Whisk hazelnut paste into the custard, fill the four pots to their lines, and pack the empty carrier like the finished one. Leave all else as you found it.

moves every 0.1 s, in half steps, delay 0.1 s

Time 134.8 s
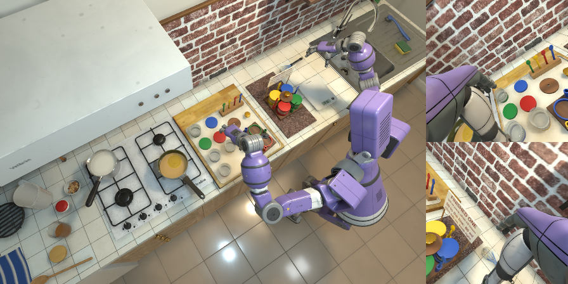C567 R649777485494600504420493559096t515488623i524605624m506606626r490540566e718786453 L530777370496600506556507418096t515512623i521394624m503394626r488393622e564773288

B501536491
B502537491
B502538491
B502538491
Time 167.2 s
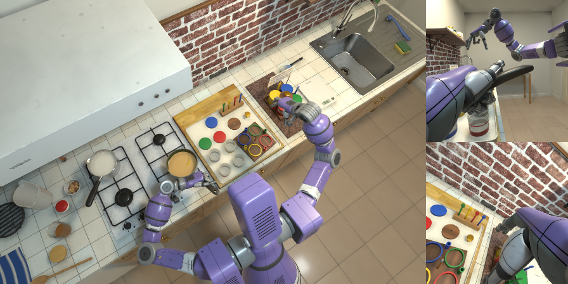C567 R588771400497600507458493590096t515488623i524601626m506607625r490540566e640781347 L507814323573567483439551439000t564403578i522457568m505461564r488454567e439808248

L574476499506492503500e500494511
L572480500504492504500e500492517
L572482500506492506500e500490520
L574482502506492506500e500488525
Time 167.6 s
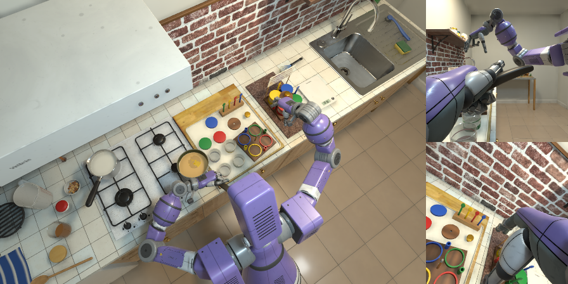C567 R588771400497600507458493590096t515488623i524601626m506607625r490540566e640781348 L523810324576563486445552434000t564403578i522457568m505461564r488454567e440808251

L574482502504490504500e500482531
L572484500503490506500e499476535
L574484502504492507500e499466544
L574484502504492507500e501456551
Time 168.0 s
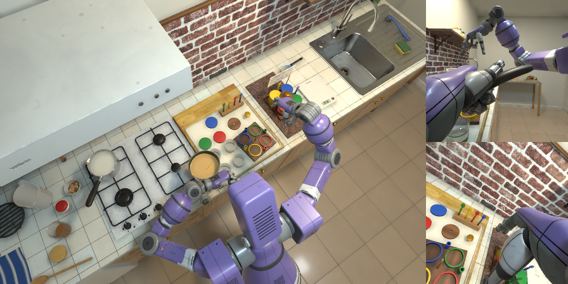C567 R588771400498600507458493590096t515488623i524601626m506607625r490540566e640781348 L539807324579560489451552430000t564403578i522457568m505461564r488454566e441808257

L572484503504490507500e502442555
L571486502504490507500e501418562
L559488502507492507500e502402561
L545492499506496508500
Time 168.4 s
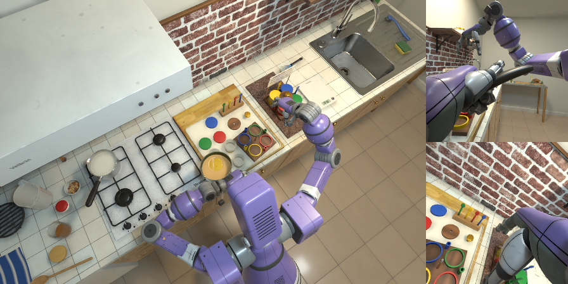C567 R588771400498600507458493590096t515488623i524601626m506607625r490540566e640781347 L555805325581558493457552426000t564403578i522457568m505461564r488454566e443800268

L537490502506496508500
L544490506504494507500
L558488506504492507500
L567486506503490506500r499498495
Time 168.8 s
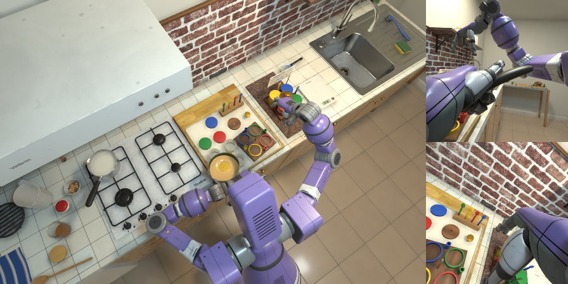C567 R588771400498600507458493590096t515488623i524601626m506607625r490540566e640781347 L565804325583556495460552424000t564403578i522457568m505461564r488454566e447800277

L569486506503490503500
L559488505503492503500
L547490504503494506500
L528492502504494507500
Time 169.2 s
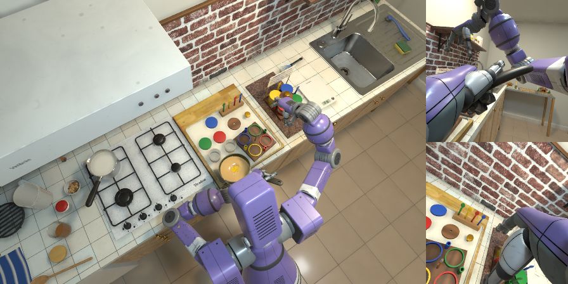C567 R588771400497600507458493590096t515488623i524601626m506607625r490540566e640781348 L578802326586551498468551421000t564403578i522457568m505461564r487454566e462818284

L511494500r500498495
hold
L499496499504500513500
hold
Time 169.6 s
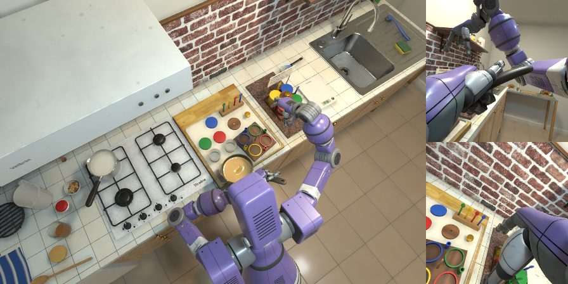C567 R588771400497600507458493590096t515488623i524601626m506607625r490540566e640781347 L581801327587550500470552420000t564403578i522457568m505461564r488454566e468822285

L499496499503500514500r500498495
hold
hold
L500496500503500511500
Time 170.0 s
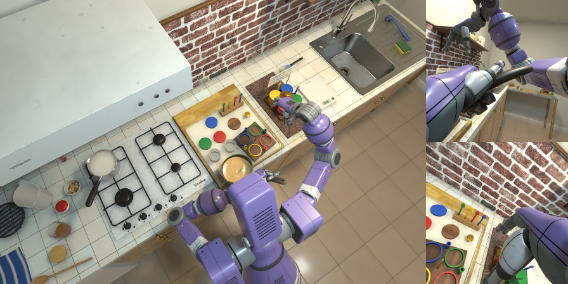C567 R588771400497600507458493590096t515488623i524601626m506607625r490540566e640781347 L581801327586551500470551419000t564403578i522457568m505461564r488454565e467822285

hold
L499492499503502508500
L499486499
L497484500503502506500
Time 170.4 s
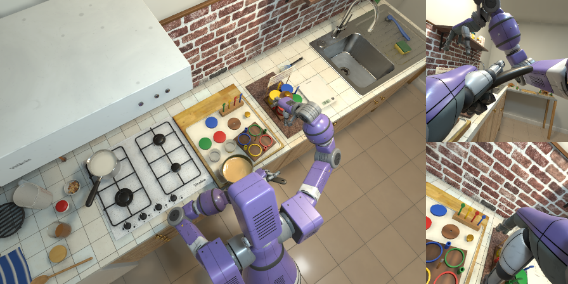C567 R588771400497600507458493590096t515488623i524601626m506607625r490540566e640781347 L581801326587550499470550419000t564403578i522457568m505461564r488454565e467822285

L497484500503502506500
L497484500503502506500
L497484500503502506500
L499488499503502506500
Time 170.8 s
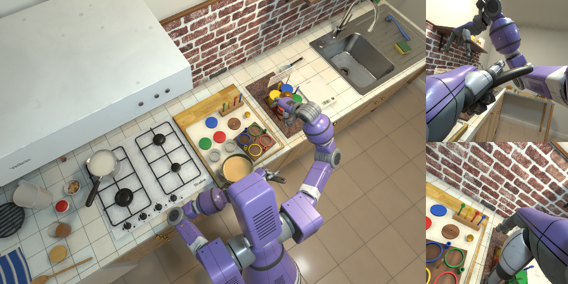C567 R588771400497600507458493590096t515488623i524601626m506607625r490540566e640781347 L581798327589546497471551419000t564403578i522457568m505461564r488454565e467821285

hold
L499496499
hold
hold
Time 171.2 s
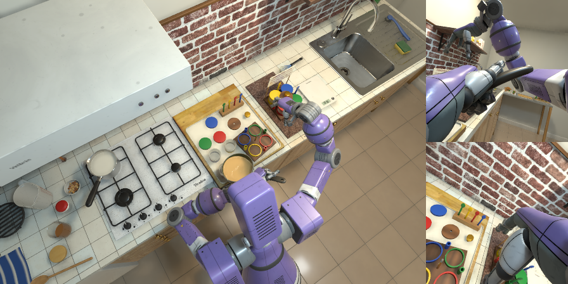C567 R588771400497600507458493590096t515488623i524601626m506607625r490540566e640781347 L581797327590544496471551419000t564403578i522457568m505461564r488454565e467821285

L496482501503500506500
L492470503499500501500
L493476502500500503500
Lm500497494
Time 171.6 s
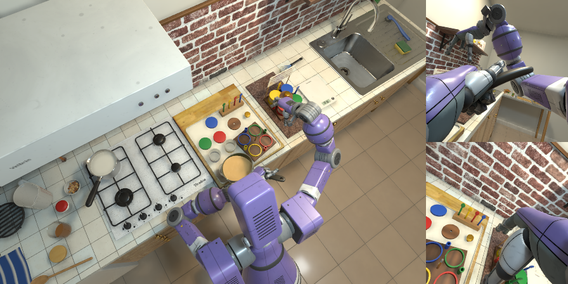C567 R588771400497600507458493590096t515488623i524601626m506607625r490540566e640781347 L580794327591540495473550418000t564403578i522457568m505461563r488454565e467821285

hold
hold
hold
hold
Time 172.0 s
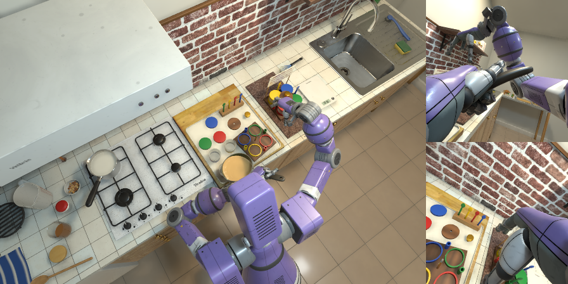C567 R588771400497600507458493590096t515488623i524601626m506607625r490540566e640781347 L580794327592540495474550418000t564403578i522457568m505461563r488454565e467822285

hold
hold
hold
L499492499504500510500
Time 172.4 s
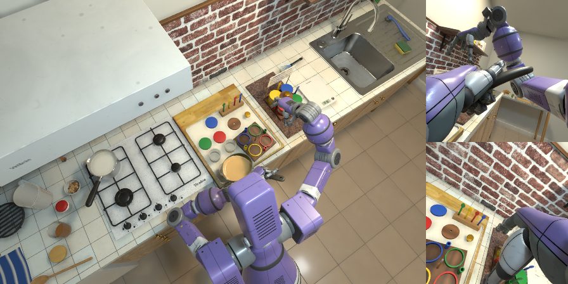C567 R588771400497600507458493590096t515488623i524601626m506607625r490540566e640781347 L580794327592540495474550418000t564403578i522457568m505461563r488454565e467822285

L497490500503500508500
hold
L500494500
hold
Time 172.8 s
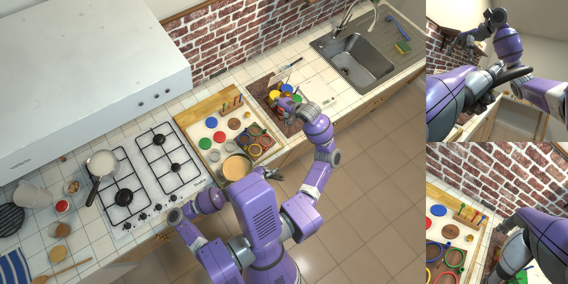C567 R588771400497600507458493590096t515488623i524601626m506607625r490540566e640781347 L579793327592539495474550417000t564403578i522457568m505461563r488454565e467822285

Lm500497494
hold
L499496499
L499494499
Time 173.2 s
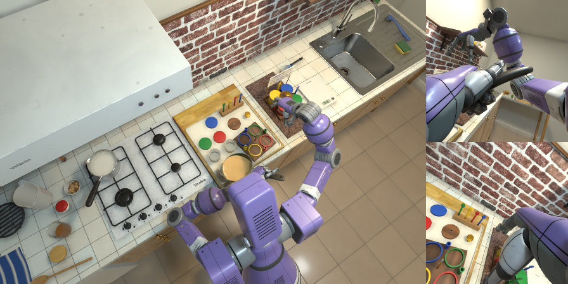C567 R588771400497600507458493590096t515488623i524601626m506607625r490540566e640781347 L580793327592539495474550417000t564403578i522457568m505461563r488454565e467822285

L497492500503500508500
hold
hold
Lr500499495
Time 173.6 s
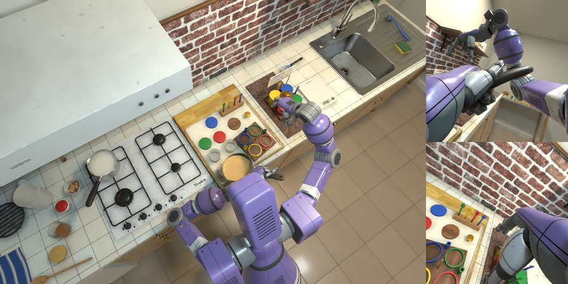C567 R588771400497600507458493590096t515488623i524601626m506607625r490540566e640781347 L579792327593537495475550417000t564403578i522457568m505461563r488454565e467822285

hold
L499492499
L499488499503500508500m500497494
L499486499
